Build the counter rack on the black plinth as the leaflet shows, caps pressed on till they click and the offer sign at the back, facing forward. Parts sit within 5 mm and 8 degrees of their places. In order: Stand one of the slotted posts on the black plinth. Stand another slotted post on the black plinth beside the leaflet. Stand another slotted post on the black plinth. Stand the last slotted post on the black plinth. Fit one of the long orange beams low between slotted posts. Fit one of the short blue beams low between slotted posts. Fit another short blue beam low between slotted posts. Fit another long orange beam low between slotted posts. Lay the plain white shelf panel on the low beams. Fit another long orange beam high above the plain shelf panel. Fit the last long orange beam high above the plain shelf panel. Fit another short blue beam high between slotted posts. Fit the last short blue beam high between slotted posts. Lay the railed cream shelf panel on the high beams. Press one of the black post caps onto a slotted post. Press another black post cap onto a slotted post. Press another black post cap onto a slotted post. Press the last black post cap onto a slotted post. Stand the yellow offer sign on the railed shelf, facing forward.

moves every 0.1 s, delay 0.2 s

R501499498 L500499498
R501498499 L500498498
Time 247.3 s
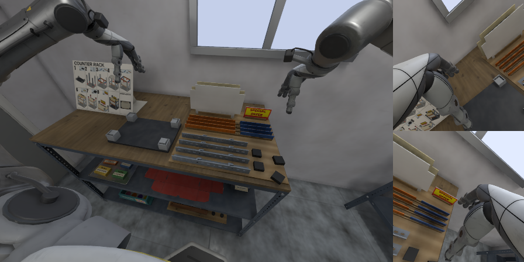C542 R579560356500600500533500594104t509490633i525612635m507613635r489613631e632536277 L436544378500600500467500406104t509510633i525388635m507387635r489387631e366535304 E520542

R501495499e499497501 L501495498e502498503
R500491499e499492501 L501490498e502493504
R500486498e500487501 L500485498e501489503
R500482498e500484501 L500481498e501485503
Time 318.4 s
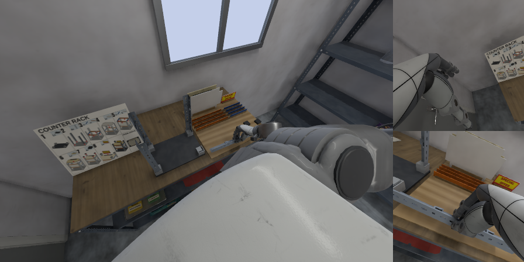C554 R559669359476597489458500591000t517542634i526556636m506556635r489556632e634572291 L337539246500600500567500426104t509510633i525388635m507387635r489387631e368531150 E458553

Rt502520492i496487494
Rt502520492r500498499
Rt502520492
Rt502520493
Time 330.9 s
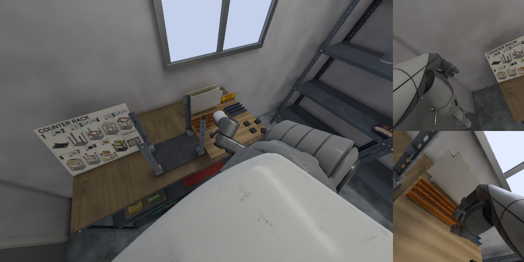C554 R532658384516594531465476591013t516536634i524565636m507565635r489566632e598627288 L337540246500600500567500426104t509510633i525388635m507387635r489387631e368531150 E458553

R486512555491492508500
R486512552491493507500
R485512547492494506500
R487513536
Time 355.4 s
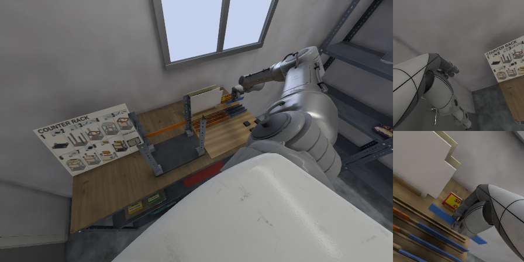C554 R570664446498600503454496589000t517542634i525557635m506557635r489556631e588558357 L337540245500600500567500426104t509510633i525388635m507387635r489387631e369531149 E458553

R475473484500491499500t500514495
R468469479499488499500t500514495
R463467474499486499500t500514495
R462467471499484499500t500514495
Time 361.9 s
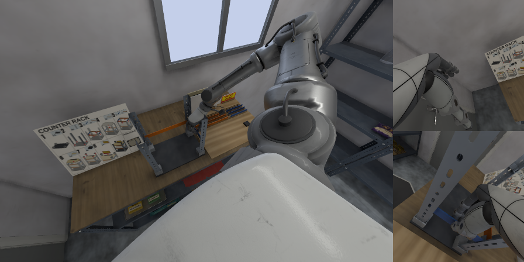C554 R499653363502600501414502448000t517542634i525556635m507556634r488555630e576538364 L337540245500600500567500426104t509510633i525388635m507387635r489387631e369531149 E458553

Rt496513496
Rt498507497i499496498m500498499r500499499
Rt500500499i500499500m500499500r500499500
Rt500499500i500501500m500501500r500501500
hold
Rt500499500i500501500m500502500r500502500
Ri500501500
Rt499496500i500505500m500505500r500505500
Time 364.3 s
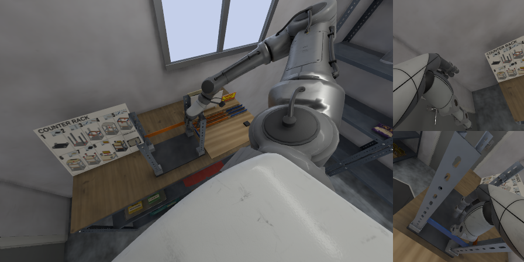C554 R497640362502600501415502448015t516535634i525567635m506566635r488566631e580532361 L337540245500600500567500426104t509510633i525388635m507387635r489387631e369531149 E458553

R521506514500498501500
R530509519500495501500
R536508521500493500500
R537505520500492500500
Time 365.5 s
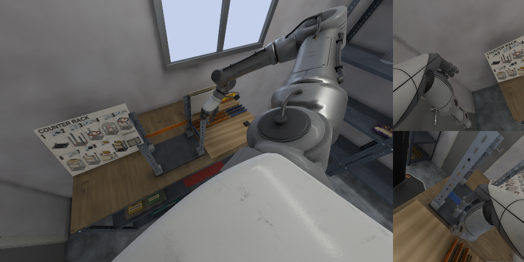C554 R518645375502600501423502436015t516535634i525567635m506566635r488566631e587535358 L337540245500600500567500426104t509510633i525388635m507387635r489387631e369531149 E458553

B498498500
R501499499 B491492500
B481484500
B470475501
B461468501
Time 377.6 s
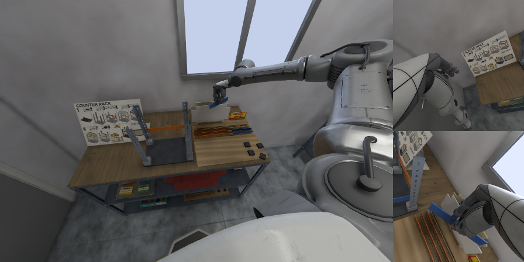C548 R529613415497600493429503570000t517542634i525557636m506557635r489555632e605535338 L351542296500600500539500408104t509510633i525388635m507387635r489387631e350533194 E477547

R450477482500483501500t500514495r500498499
R449479481500483501500t500514495
R449484480500482501500t500514495
R449486480501482501500t500514495e468503516
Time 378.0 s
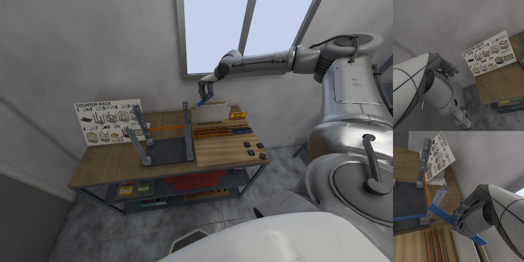C548 R508604408498600493414502551000t517542634i525557636m506557635r489555631e597532342 L351542296500600500539500408104t509510633i525388635m507387635r489387631e350533194 E477547

R449489480501483501500t500514495e466502515
R449492478501484501500t500514495e463502515
R448497477501484501500t500514495e462506514
R449500477502484501500t500514495e461509513
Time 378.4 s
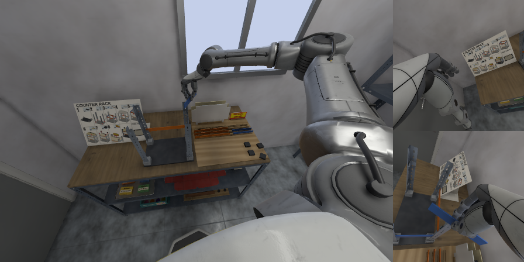C548 R487599400499600493404501528000t517542634i525557636m506557635r489556631e585532348 L351542296500600500539500408104t509510633i525388635m507387635r489387631e350533194 E477547

R449505477502484501500t500514495e459512512
R451509477501485502500t500514495e457513511
R452513477501486502500t500514495
R454517477502486501500t500514495
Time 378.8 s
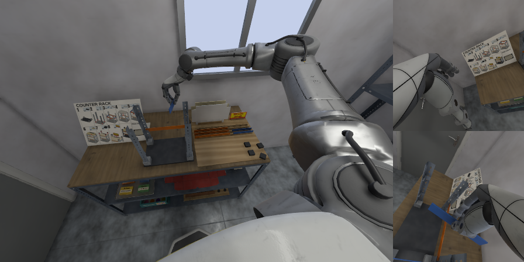C548 R465600391500600496400500505000t517542634i525557636m506557635r489556631e570535353 L351542296500600500539500408104t509510633i525388635m507387635r489387631e350533194 E477547

R456522477502487501500t500513495
R458527478502489501500t500513495
R462532479501492501500t500514495e460523500
R466537480501495501500t499514495e461522498
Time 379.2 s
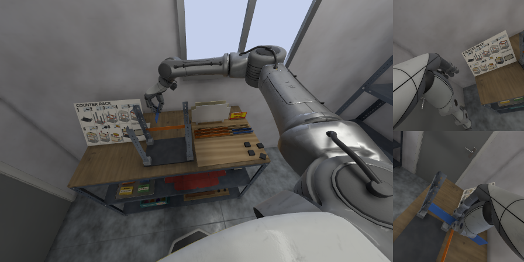C548 R446608382499600497401499486000t517542634i525557636m506557635r489556631e553542356 L351542296500600500539500408104t509510633i525388635m507387635r489387631e350533194 E477547

R471542484t499513496
R477546486t499513496
R487547491t499514495
R494545495t499514495r500498499
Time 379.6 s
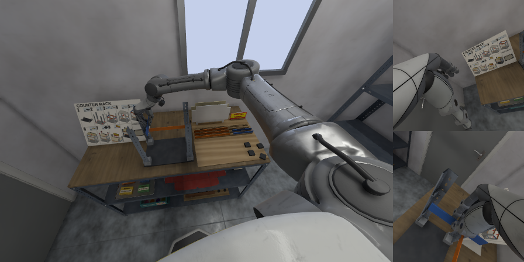C548 R433622376499600498402499479000t517542634i525557636m506557635r489556631e538551356 L351543296500600500539500408104t509510633i525388635m507387635r489387631e351533194 E477547

R499539499t499514495e487526495
R499533498t499513495e489521494
R494523498t499513495e485517494
R489515497t499513495e481514493
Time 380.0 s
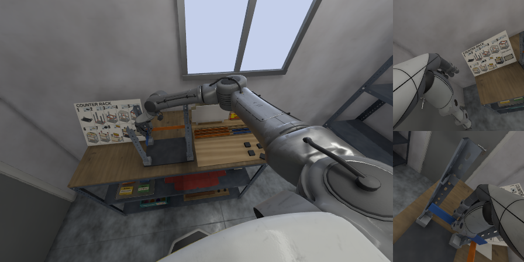C548 R428642373499600498402499479000t517542634i525557636m506557635r488556631e532563353 L351542296500600500539500408104t509510633i525388635m507387635r489387631e350532194 E477547

R483507496t499513495e477510492
R481502496t499513495e477507491
R488499497t499513495e482505494
Rt499513495e492503497
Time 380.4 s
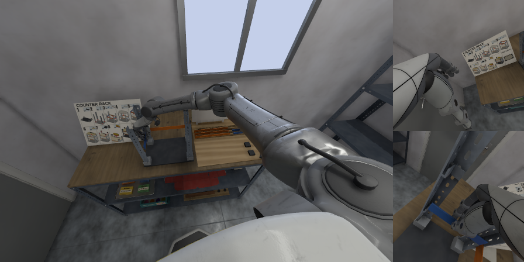C548 R422649372499600498402499480000t517542634i525557636m506557635r488556631e526568351 L351542296500600500539500408104t509510633i525388635m507387635r489387631e350533194 E477547

Rt499513495
R502498499t499513495
R501499499t499513495
R497500499501500502500t499513495
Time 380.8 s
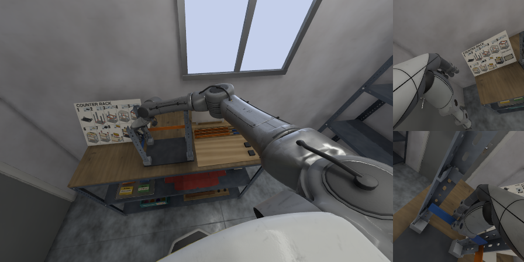C548 R420649372499600498402499480000t517542634i525557636m506557635r488556631e522569350 L351542296500600500539500408104t509510633i525388635m507387635r489387631e351533194 E477547

R493501499502501503500t499513495m500497498
R492502498t499513495
R494502498t499513496
R497504498t499513495m500498499
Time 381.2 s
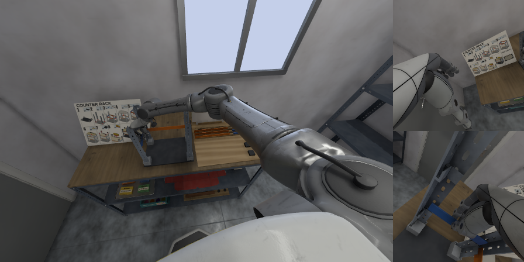C548 R418649372497600499402497480000t517542634i525557636m506557635r488556631e521570349 L351542296500600500539500408104t509510633i525388635m507387635r489387631e351533194 E477547

R500506499t499514495
R502508499t499514495i498492497
R503508499t499514495
R503507499t499514495
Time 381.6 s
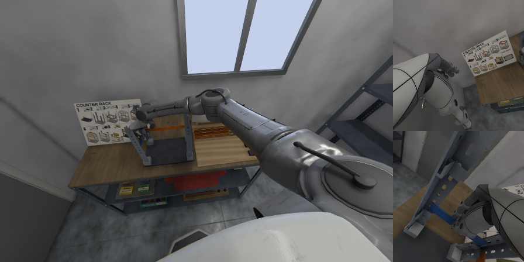C548 R416652372496600500402496480000t517542634i525557636m506557634r488555631e519572348 L351542296500600500539500408104t509510633i525388635m507387635r489387631e351533194 E477547

R503506499t499514495r500499499
R503504499t499513495
Rt498513495
Rt498513495
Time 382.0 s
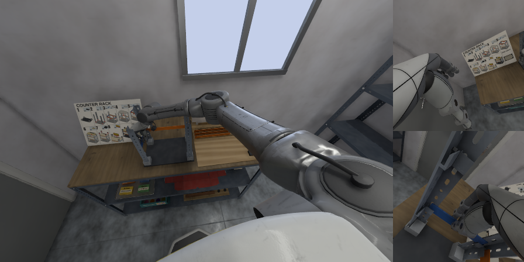C548 R417655372496600500402496480000t517542634i525557636m506557634r488556631e519574347 L351542296500600500539500408104t509510633i525388635m507387635r489387631e351533194 E477547

Rt498513496
Rt498513496r500499500
Rt498513496
R503498499t498513495
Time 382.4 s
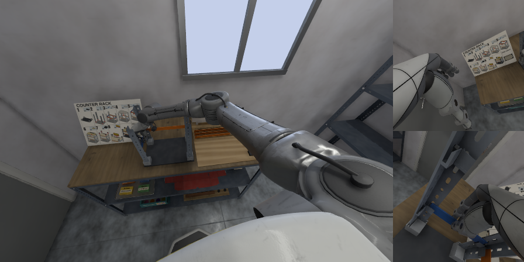C548 R417656372496600500402496481000t517542634i525557636m506557634r488556631e519575347 L351542296500600500539500408104t509510633i525388635m507387635r489387631e351533194 E477547

Rt498513495r500498499
Rt498513495
Rt498513495
Rt498513495
Rt498513495
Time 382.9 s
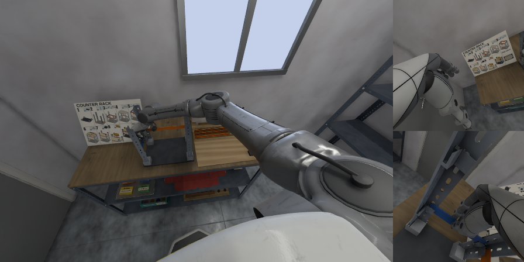C548 R417656372496600500402496481000t517543634i525557636m506557635r488556631e519575347 L351542296500600500539500408104t509510633i525388635m507387635r489387631e351533194 E477547

R503499498t499506498i499495498m500499499r500499500
Rt500500501i500499500m500499500r500499500
Rt500499500i500501500m500501500r500501500
R502499499
Rt500499499i500501499m500501499r500502500
Rm500501500
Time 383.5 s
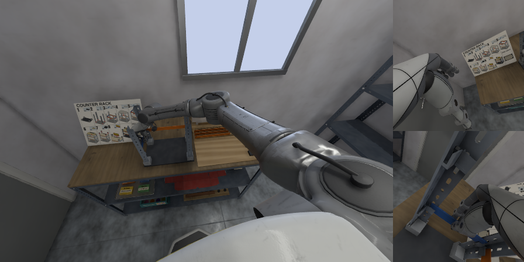C548 R417656372496600500402496481001t517541635i526558636m507558635r488557632e520575347 L351542296500600500539500408104t509510633i525388635m507387635r489387631e351533194 E477547

Rt499495500i500505500m500505500r500505500
Rt499494500i500509499m500506500r500508500
Rt499496501i499507500m500505501
Ri499503500m500503501
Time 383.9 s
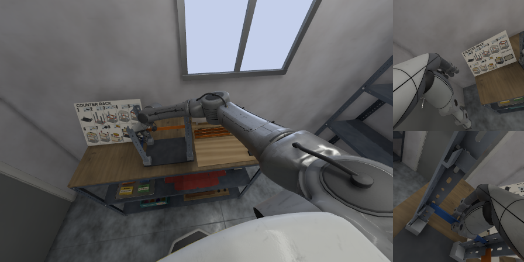C548 R417656372496600500402496481005t517539634i526561636m507560635r488560631e519575347 L351542296500600500539500408104t509510633i525388635m507387635r489387631e351533194 E477547

R502493499
R502484499i500499500e500489503
R504474499e504483506
R507468500e509480507
